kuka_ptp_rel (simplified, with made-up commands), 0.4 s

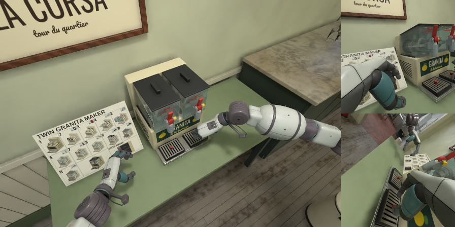R joints 63 54 -48 111 68 -51 -44, 698 -184 96, 40 -4 -92, 19 98 4, 15, tips 22 34 153, 23 83 155, 9 55 92. L joints 80 69 -77 114 22 -14 80, 707 210 138, 24 -53 -81, -91 16 -38, 57, tips 22 -19 154, 34 -97 154, 9 -97 155. Torso joints 433. Base. Camera 323 198 869, 58 -31 -75, -50 -87 -2

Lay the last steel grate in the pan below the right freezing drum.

R: PTP_REL {A1 -3.86, A2 10.71, A3 3.85, A4 6.56, A5 7.16, A6 2.79, A7 -2.14}
R: GRIP(31.0)
R: SET_thumb({thumb_x 0.0, thumb_y -12.4, thumb_z 0.0})
R: SET_index({index_x -0.7, index_y 11.4, index_z -0.4})
L: PTP_REL {A1 0.06, A2 -0.04, A3 -0.08, A4 -0.11, A5 0.08, A6 0.07, A7 -0.05}
L: GRIP(60.0)
